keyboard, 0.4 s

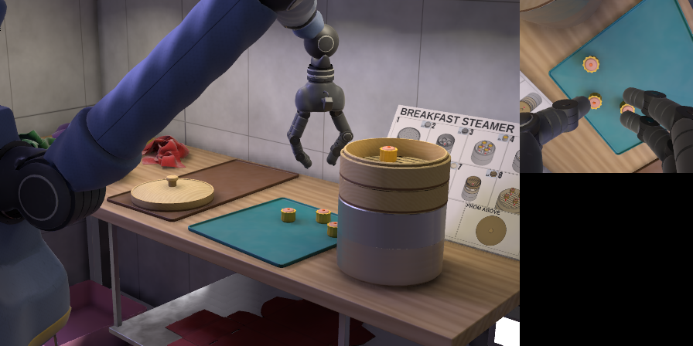R 136 447 1652, 1 100 3, -100 1 -10, 36, tips 0 -30 176, 15 28 178, -15 28 178. Base. Camera 1455, 0 28 96, 100 0 0

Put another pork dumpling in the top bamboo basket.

> a37 f73 w47 k2 e2
